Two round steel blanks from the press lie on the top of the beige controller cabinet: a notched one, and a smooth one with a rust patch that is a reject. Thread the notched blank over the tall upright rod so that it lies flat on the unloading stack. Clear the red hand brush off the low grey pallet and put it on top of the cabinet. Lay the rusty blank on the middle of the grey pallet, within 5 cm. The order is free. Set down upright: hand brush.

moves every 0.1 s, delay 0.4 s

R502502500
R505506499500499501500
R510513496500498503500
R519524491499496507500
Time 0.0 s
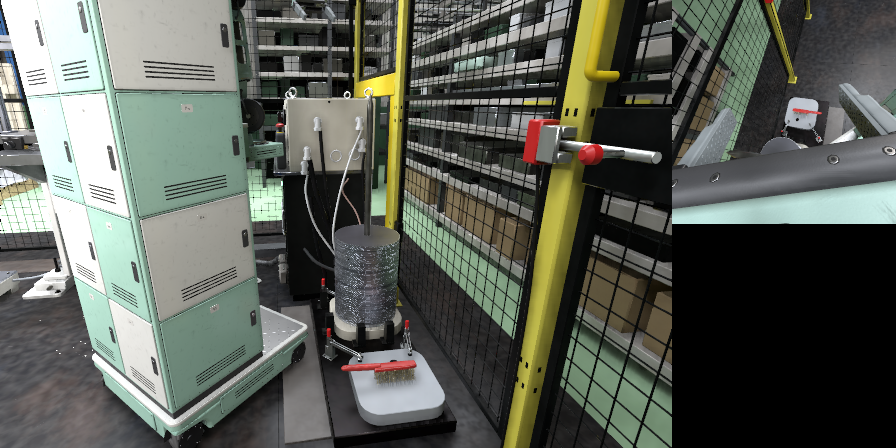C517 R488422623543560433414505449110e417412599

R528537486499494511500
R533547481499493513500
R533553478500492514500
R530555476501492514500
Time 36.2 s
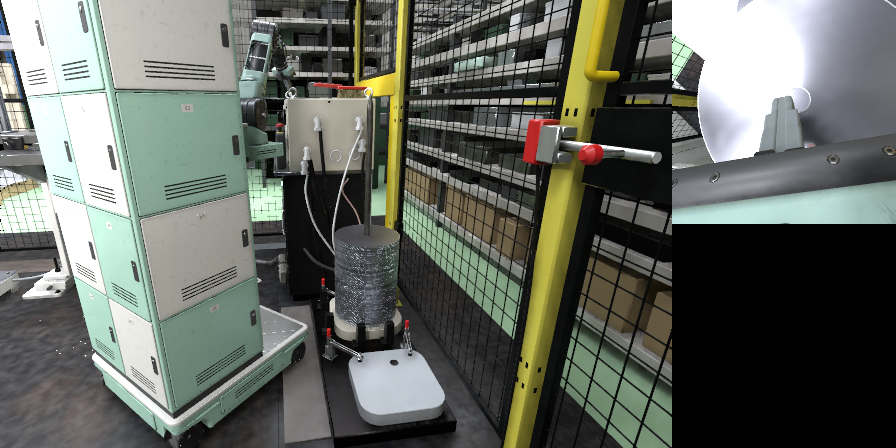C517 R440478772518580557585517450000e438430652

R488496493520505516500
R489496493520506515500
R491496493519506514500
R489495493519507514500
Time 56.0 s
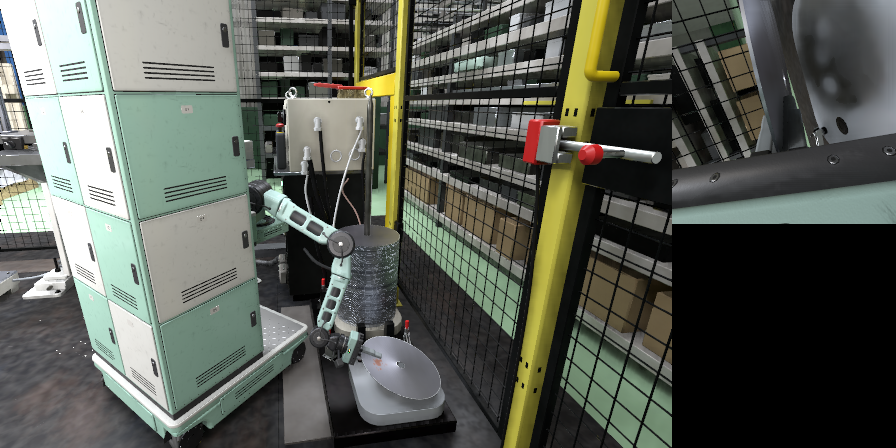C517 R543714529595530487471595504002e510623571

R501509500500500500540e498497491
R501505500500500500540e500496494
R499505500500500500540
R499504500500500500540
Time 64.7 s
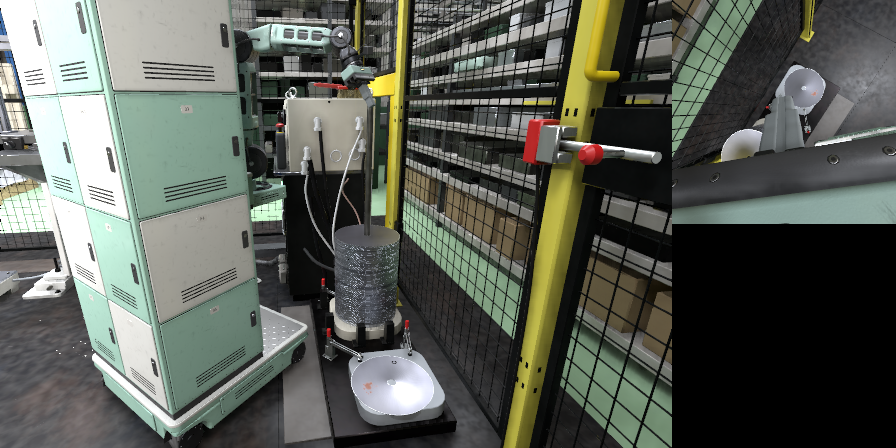C517 R532495563542585468439500421000e428448593

R502480500e484478496
R502480501e484478496
R502480500e483478496
R502478500e483478496
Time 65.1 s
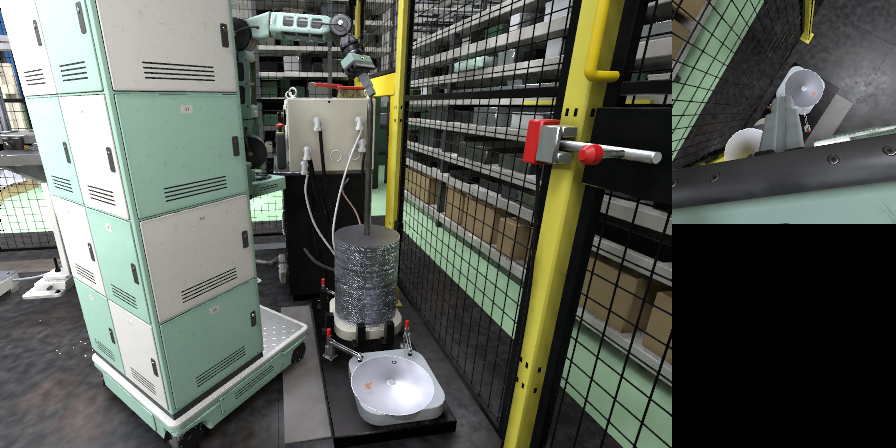C517 R532486563542585468439500421000e427439593

R502479500e483478496
R502480500e483478496
R502480500e483478496
R502479500e483478496
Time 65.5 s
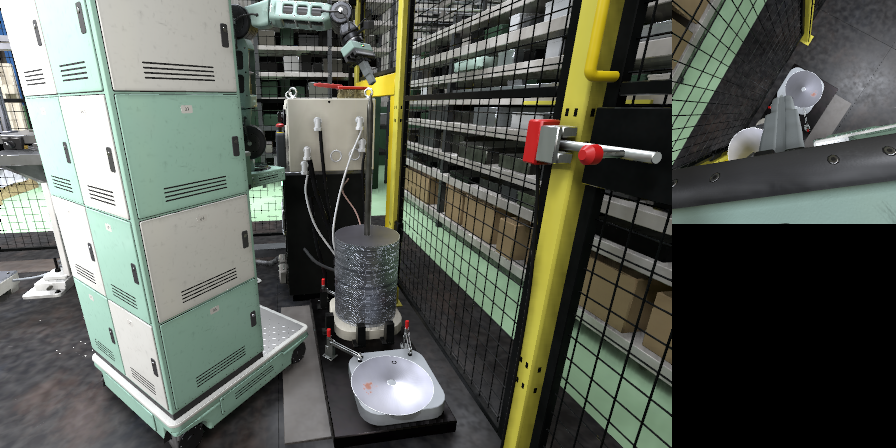C517 R532479563542585468439500421000e428433593

R502480501e483478496
R502480501e482478496
R502482500e482478496
R502486500e482479496
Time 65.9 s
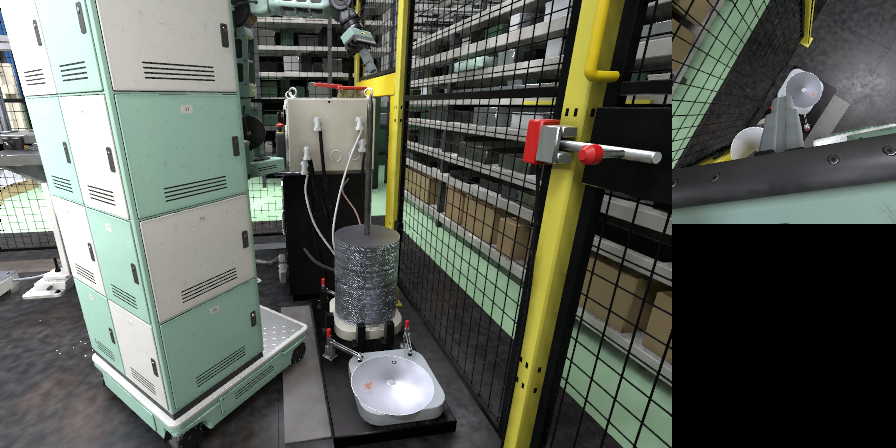C517 R532469563542585468439500421000e428422593

R502491500e482484496
R502496500e482492496
hold
hold
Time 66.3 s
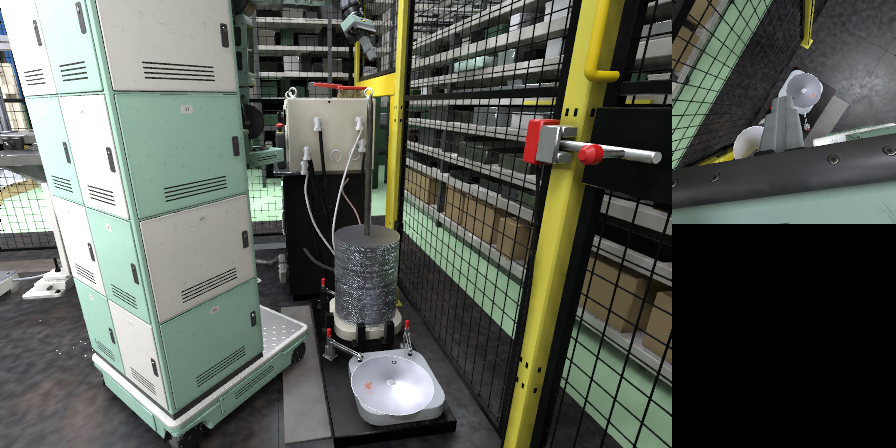C517 R532460563542585468439500421000e428413593

hold
R501500509501497501500
R501500521502494503500
R499500538504490504500
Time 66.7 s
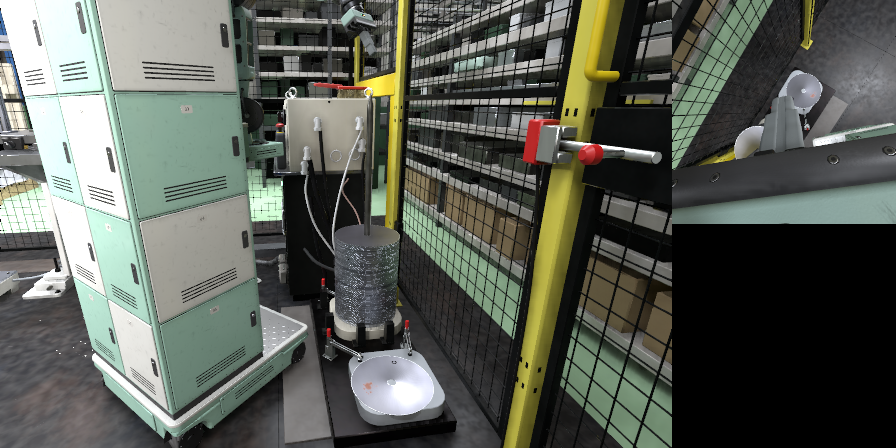C517 R532459563542585468439500421000e428411593

R497500553506487506500
R493499563507484507500
R492499566507482507500
R490498567507481506500
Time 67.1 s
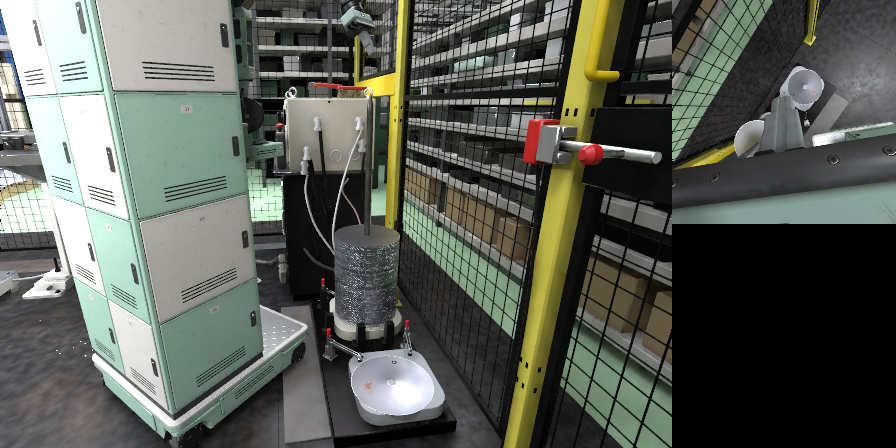C517 R532458568542586471443500418000e427411593

R489497566506481506500
R487497567506481505500
R486497567507481505500
R485496567507481504500
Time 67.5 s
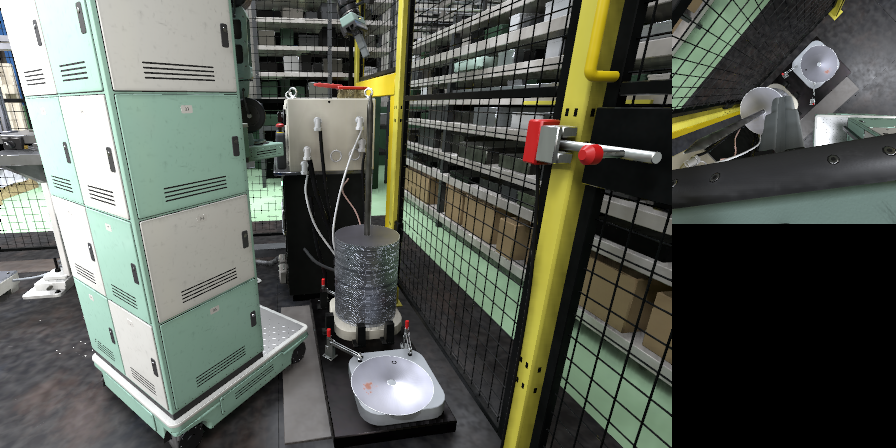C517 R527457596538592490466505406000e426411593

R486496566507481504500
R485496566507481503500
R485496565507482502500
R484496565506483501500
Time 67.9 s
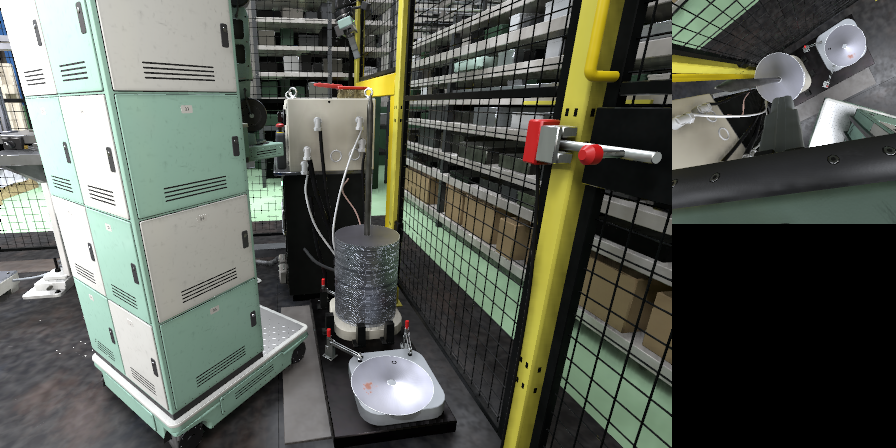C517 R521455619534594505487510401000e426411594

R484496566506484500500
R484497565506484499500
R483497565506485499500
R482498564505486498500
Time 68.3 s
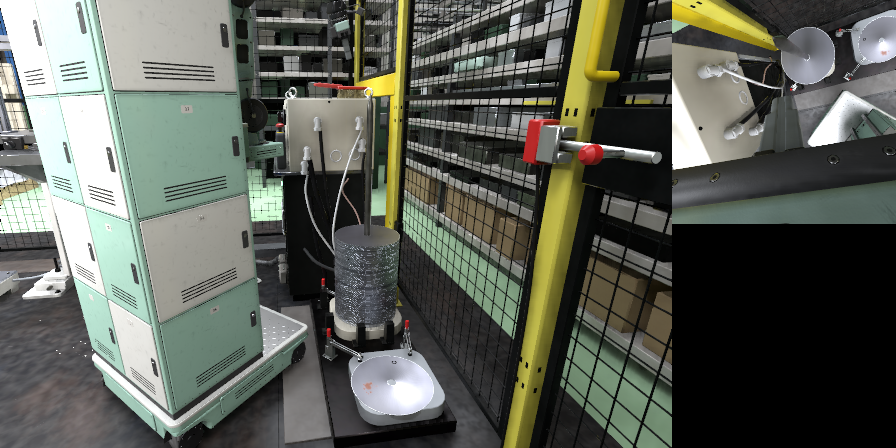C517 R514453645527594521512519402000e428411596

R481498564505487498500
R480499563505488497500
R480499561504489496500
R479500560504490495500
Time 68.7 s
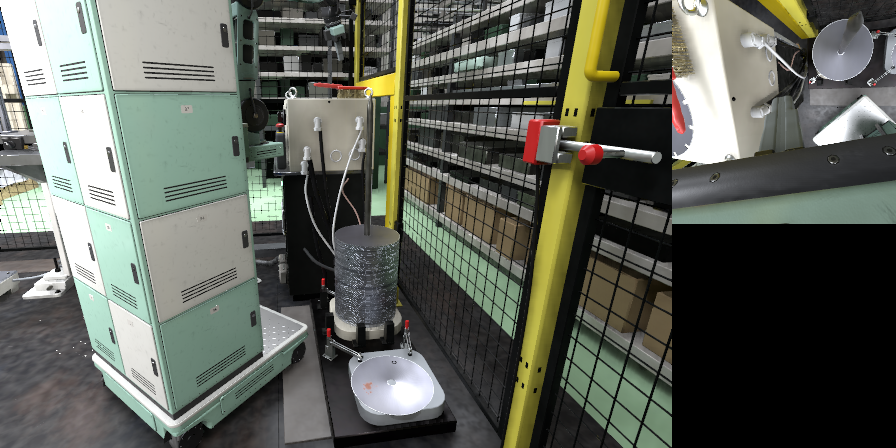C517 R507452671522592533532525409000e432411600

R478501558504490495500
R477501555503491494500
R476503556503491493500
R474506559502491491500
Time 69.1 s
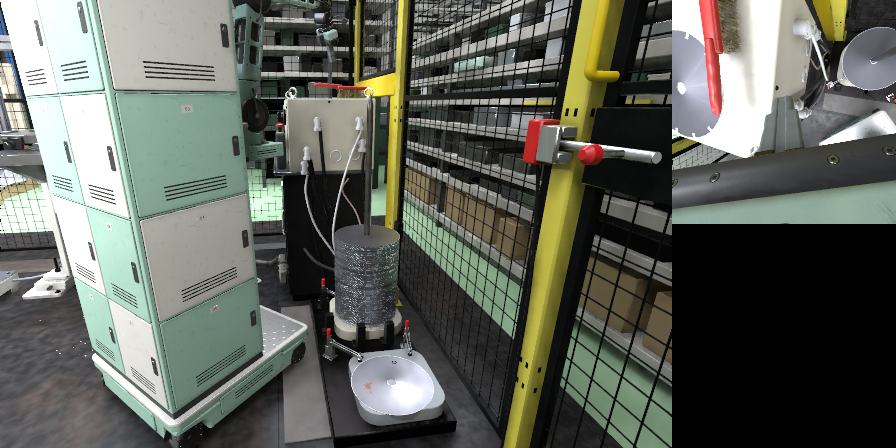C517 R496451700521588542550527418000e437412609

R473507559502492490500
R472509558501493489500
R472510557501493489500
R472512556501493488500
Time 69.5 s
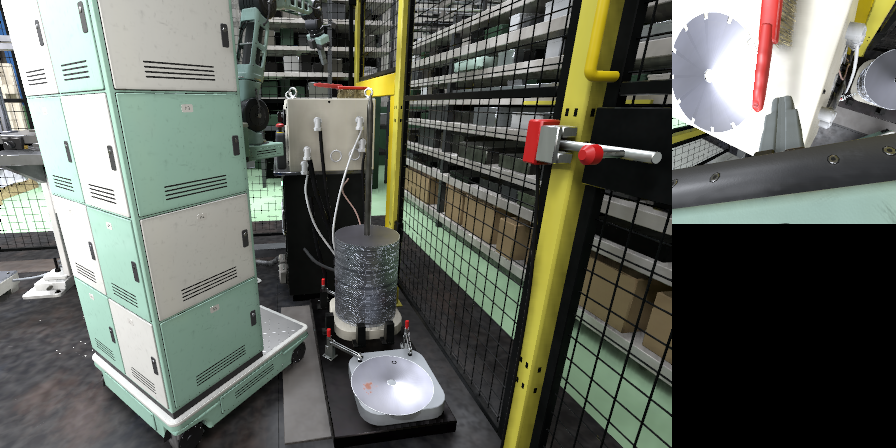C517 R486451722523585548562525426000e441414618

R472514555501493487500
R472515553501494487500
R475515549501494487500
R480513537500495490500
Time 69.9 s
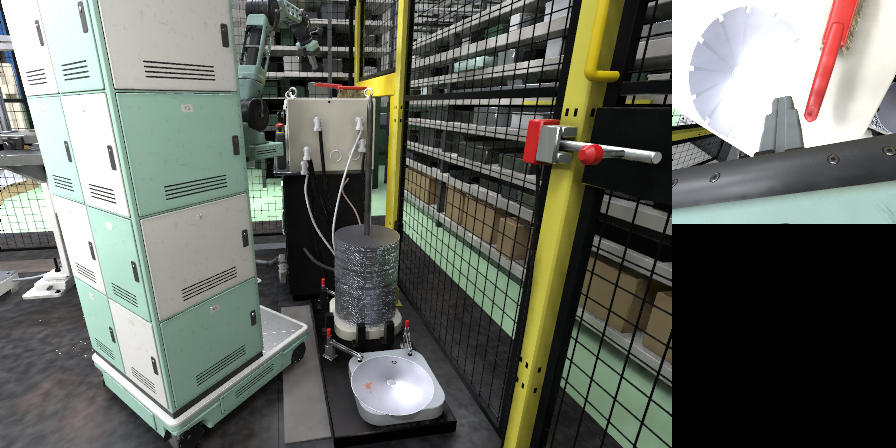C517 R474455745531580551572515432000e442419632

R487510525500497493500
R495506512
hold
hold
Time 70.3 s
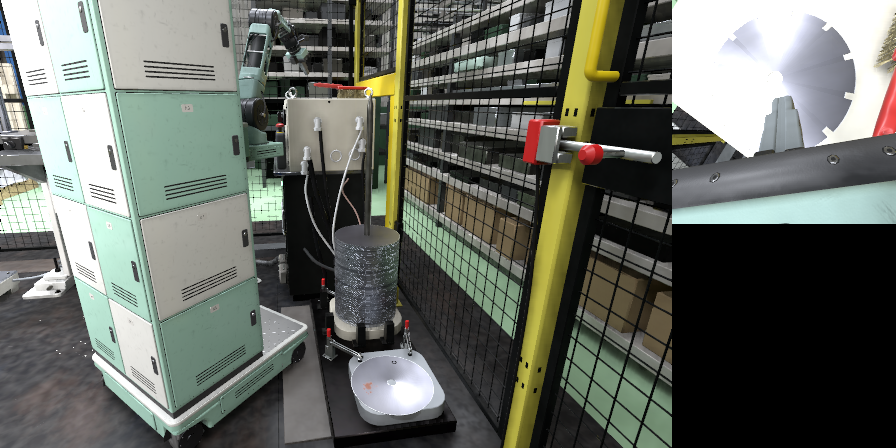C517 R464459763540574554578504438000e439424643

hold
hold
hold
R503503500
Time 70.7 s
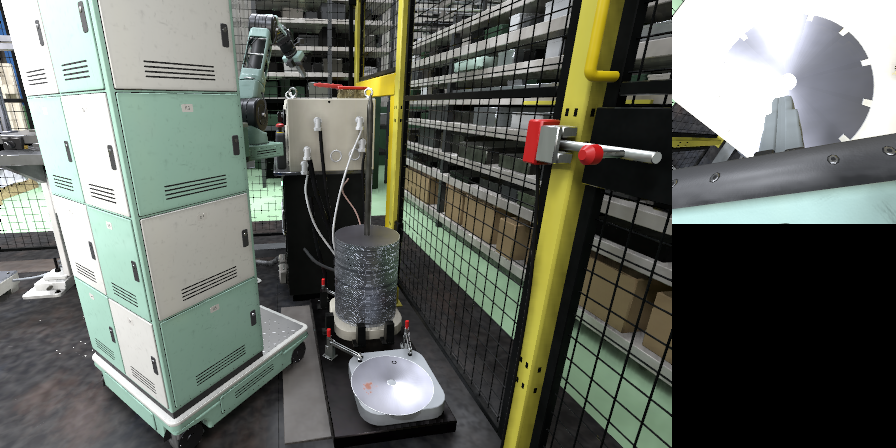C517 R461460767542572555579500439000e437427649

hold
R503503500
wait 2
R506508504
R510515510
R516527518498500501500
R521535525497500502500
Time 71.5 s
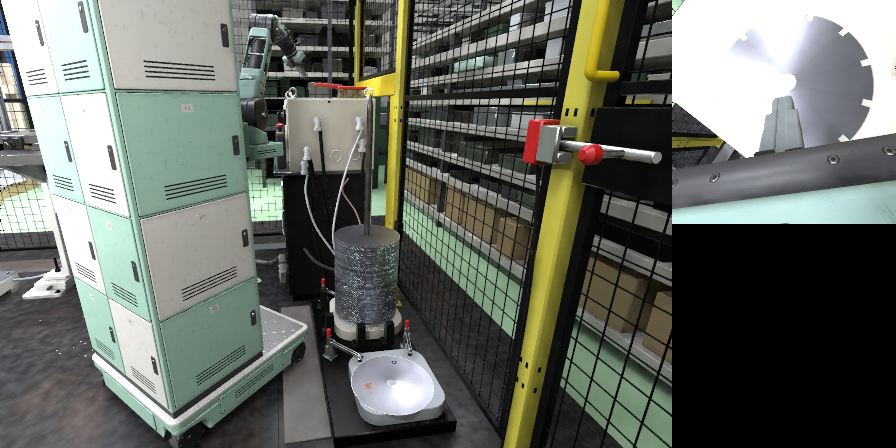C517 R461461767542572555579500439000e437427649

R524541528497500502500
R523541527498500502500
R519536521498500502500
R514529514
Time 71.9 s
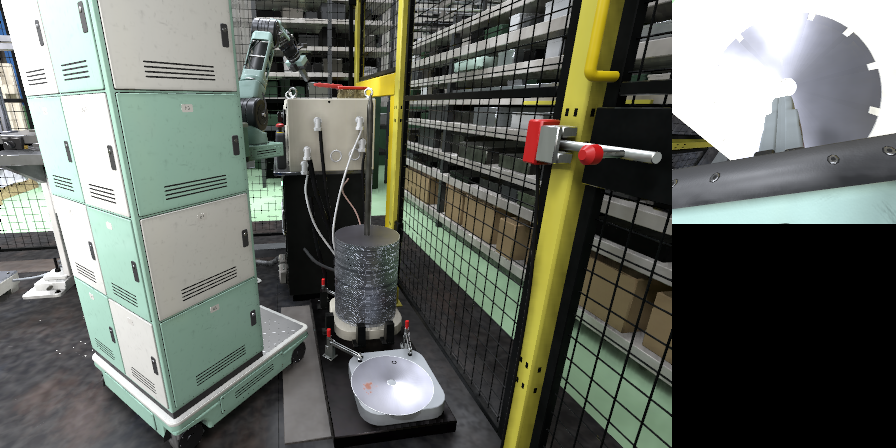C517 R466469773541574553579500439000e440433656

R508522507
R504518503
R501514500
R498511499499500501500
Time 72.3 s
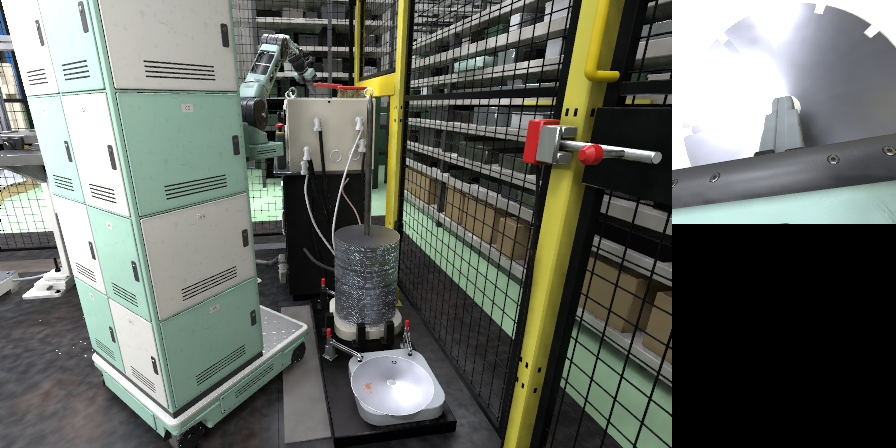C517 R473482782539576551579500439000e444443665

R491507496498499501500
R483506493497499502500
R473507490495499504500
R467507488494498505500
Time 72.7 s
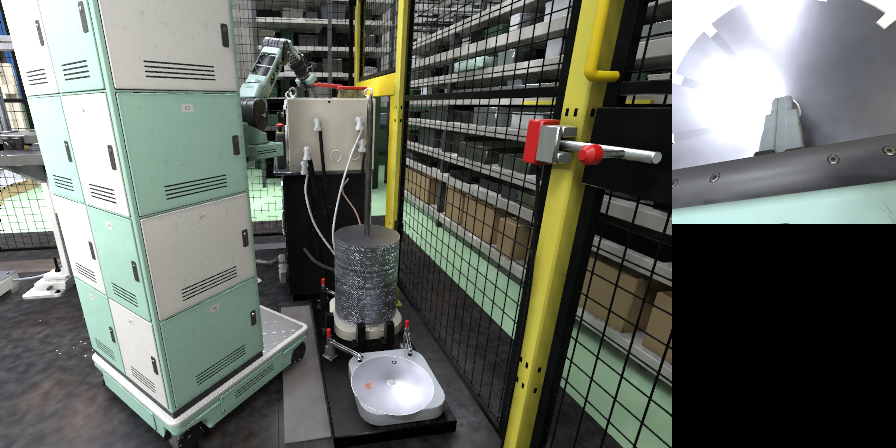C517 R473488783539576551579500439000e445445667

R464507487493497506500
R462507486493496506500
R463507486495496504500
R464506486497495503500
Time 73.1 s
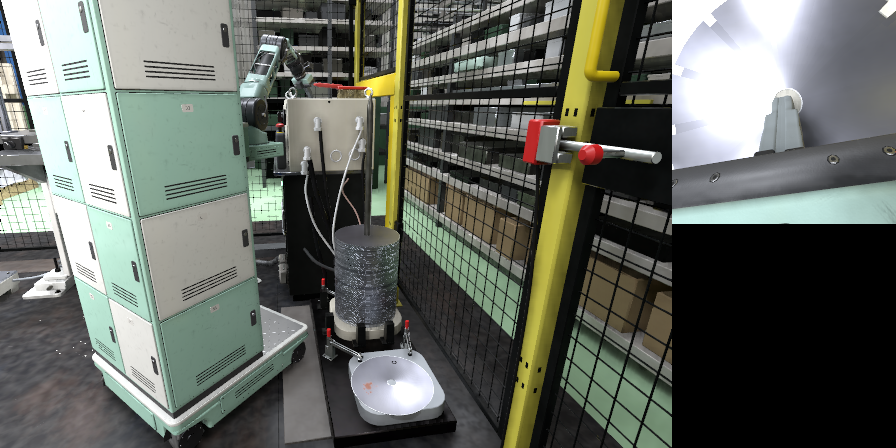C517 R466488779537580548580500440000e442442665

R464506486498495502500
R467505487498495502500
R475503491
R485500495
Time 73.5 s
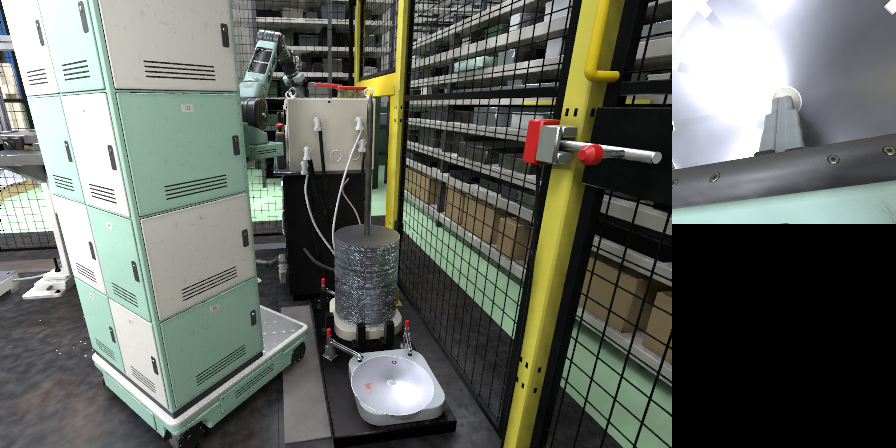C517 R453488774531584545582500443000e439438662

R492499498499498502500
R496498499
hold
hold
